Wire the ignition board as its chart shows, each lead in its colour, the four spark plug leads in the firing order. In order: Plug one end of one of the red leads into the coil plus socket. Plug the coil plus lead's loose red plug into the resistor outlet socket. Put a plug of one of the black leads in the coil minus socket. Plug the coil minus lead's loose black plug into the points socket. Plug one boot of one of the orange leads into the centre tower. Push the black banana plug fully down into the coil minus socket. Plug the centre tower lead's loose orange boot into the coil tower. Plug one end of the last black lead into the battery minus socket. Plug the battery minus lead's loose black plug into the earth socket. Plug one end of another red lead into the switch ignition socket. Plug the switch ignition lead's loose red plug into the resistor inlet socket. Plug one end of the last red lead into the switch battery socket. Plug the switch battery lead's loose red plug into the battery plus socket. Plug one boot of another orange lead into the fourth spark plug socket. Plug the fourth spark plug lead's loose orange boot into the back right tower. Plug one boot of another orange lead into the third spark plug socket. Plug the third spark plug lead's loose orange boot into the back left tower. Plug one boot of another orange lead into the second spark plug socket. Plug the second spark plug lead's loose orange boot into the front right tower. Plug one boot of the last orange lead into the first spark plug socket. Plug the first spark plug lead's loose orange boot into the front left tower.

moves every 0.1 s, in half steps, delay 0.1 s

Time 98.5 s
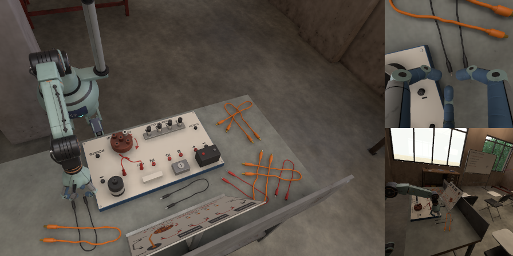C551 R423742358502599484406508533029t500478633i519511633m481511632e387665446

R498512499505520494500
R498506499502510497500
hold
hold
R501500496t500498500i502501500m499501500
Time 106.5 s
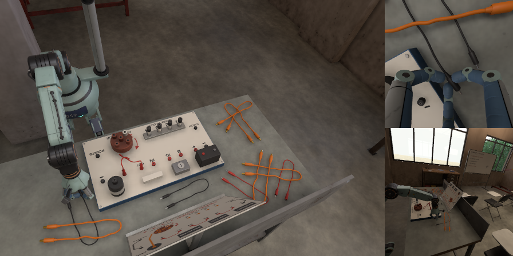C551 R420750360505599489414510551014t500484631i513507631m487506631e386666444

R464528535508498503500
R475530524
R488528513503500500500
R495522506503500500500
R499514502
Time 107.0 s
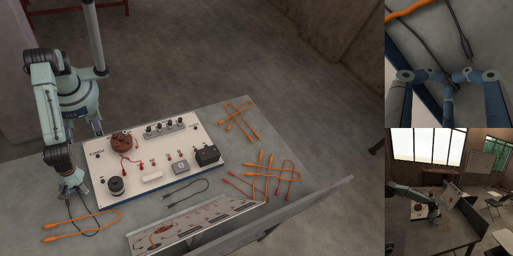C551 R413757368504600494414507550014t500484631i513507631m487506631e383662447

hold
R501502498i498499499
Rt500500501i499500500m500501500
Rt500498501i502502501m498503501
Rt500496501i504503501m496503501
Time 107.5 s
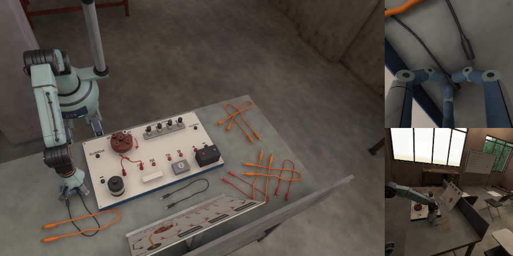C551 R413759367504600494414507550015t500484631i513507631m487506631e383662446

Rt500497501i504503501m496503501
Rt500498501
R500498500t500496501i503502501m497502501
R500494500t500497500
R500486500t500497500i503502500m497502500
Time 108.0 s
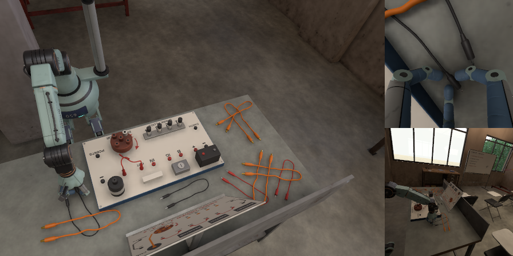C551 R413758367504600494414507550026t500479633i518510633m482510633e383662446

R497476500502498501500i502501500
R497466500505496504500
R497462500506494505500
R496462499505492504500i499500500m501500500
R494470501505492504500t500501500
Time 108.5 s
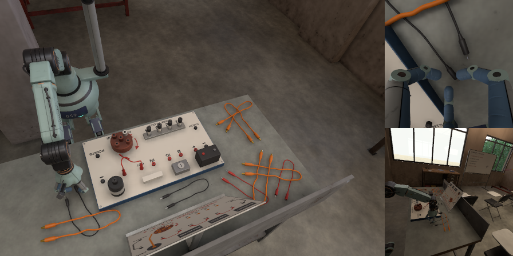C551 R413750368502600497412503547031t500477633i520512633m480512633e383661447

R494480501505494504500
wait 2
R500500500
hold
R500502500
R503516500500498500500
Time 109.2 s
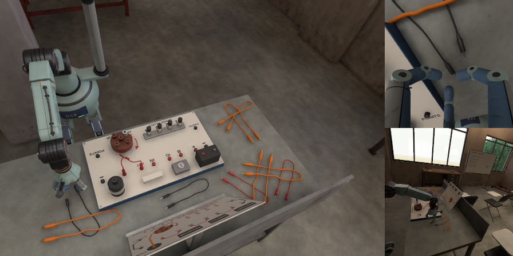C551 R412746368500600499410501544029t500478633i519512633m481512632e383662446

R507532500500496500500
R509544502500494500500
R507550500500492500500
R504538501
R502522501
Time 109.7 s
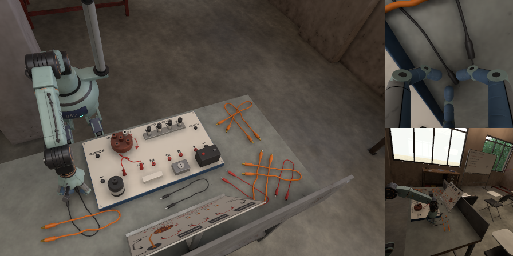C551 R413757368500600500408500539029t500478633i519512633m481512632e384665444

hold
hold
hold
R500504500t500501499i498499499m501499499
R500508500t500503499i496497498m504497498
R500508500t500504500i496497500m504497500
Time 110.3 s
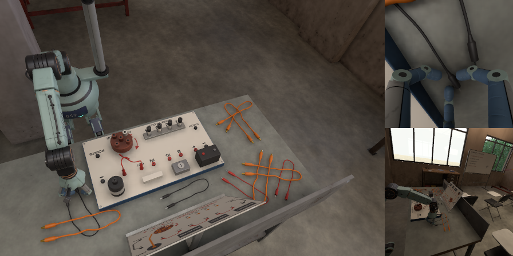C551 R414759368500600499408500539028t500478633i519511633m481511632e384666444

Rt500504501i497498501
R500504500t500503501i497498501m503498501
Rt500503500i496498500m504498500
Rt500504500i496498500
Rt500504500i501500500m499501500
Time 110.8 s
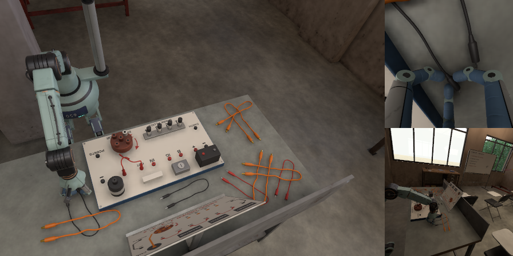C551 R414759368500600499408501539017t500484632i514508632m486508632e384666444

Rt500499500i499500500m501500500
Rt500501499i496498498m504498499
Rt500503497i493496496m507496496
Ri493496496
Rm506498497
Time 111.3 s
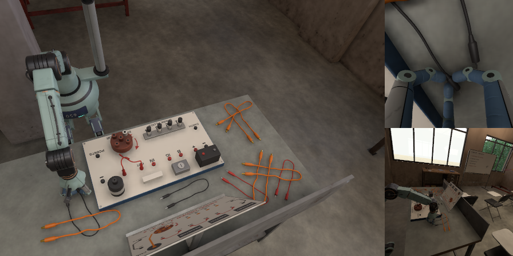C551 R414759368500600499408500539013t500486632i513507632m487506632e384666444

hold
Rt500502499
hold
R500496500i493496497
R500490500
R500484500t500502499m505499498
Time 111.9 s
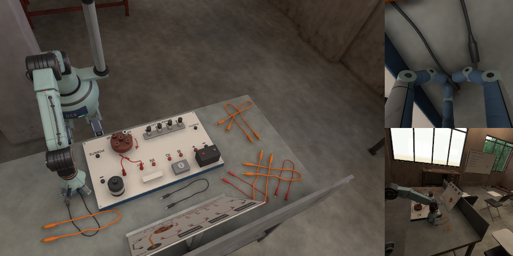C551 R414759368500600499408500539011t500487631i513507632m489505631e384666444

R500480500
R500478500t500503499
R501476498
R501476498
R500478500
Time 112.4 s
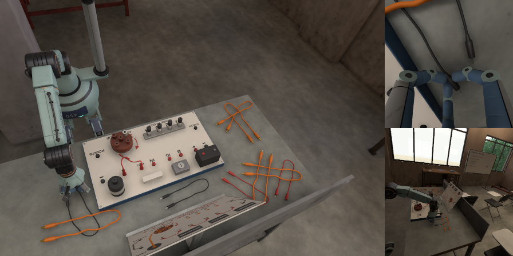C551 R414754368500600499408501539010t500488631i513507633m489504631e384664445

R499484502i492496495
R500490500
R500494500
hold
hold
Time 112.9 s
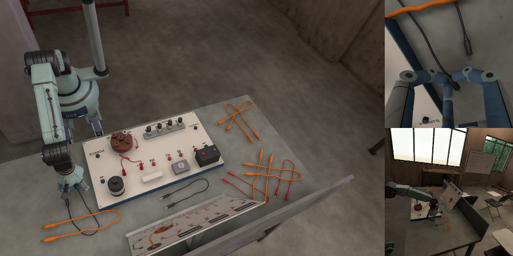C551 R414750368500600500408500539010t500488631i513507633m489504631e384663446

hold
R503496500500496493500t500503498i490495494m507498496
R506490502501492486500t500504498i490495493
R509480502499486474500
R515474504498482463500
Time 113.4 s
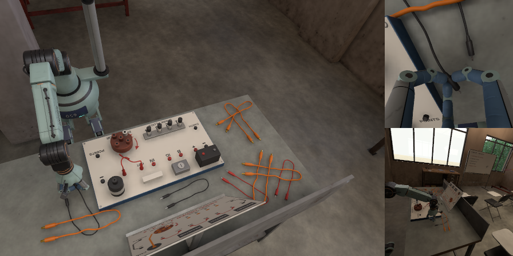C551 R414749368505600500407505537009t500488631i513507633m489503631e383662446

R518466506493478452500m507500496
R522460507489474444500
R525458506482476441500
R530460507474478441500
R534468511469484444500
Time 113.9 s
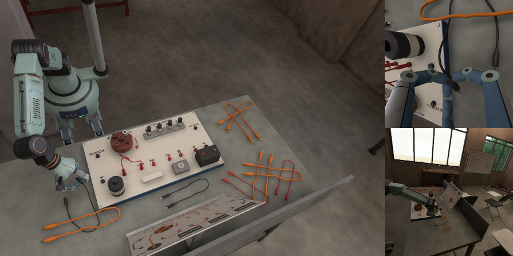C551 R421739369549587497414549515009t500489631i513507633m489503630e374654450

R542478511466490449500i490494494m507501497
R549490512461494456500
R552500514460500463500
R550512513464504471500i490493493
R544520511466506479500
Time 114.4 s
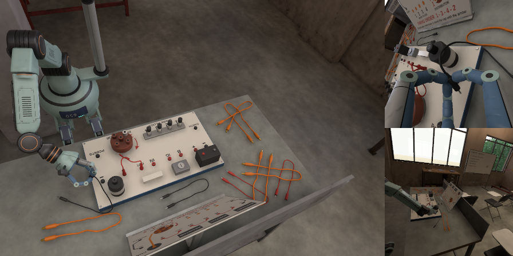C551 R434733372582554479443581485008t500489631i513507633m490503631e372650455

R534524508472506487500
R521524506483506492500
R512520501491504496500
R504514501496502499500
R502508501
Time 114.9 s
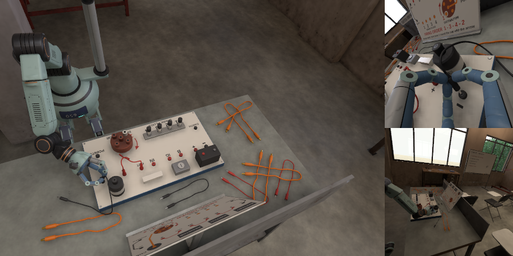C551 R442739373586538465451582471008t500489631i513507633m490503631e375652453

hold
hold
Ri491493493m508502497
hold
hold
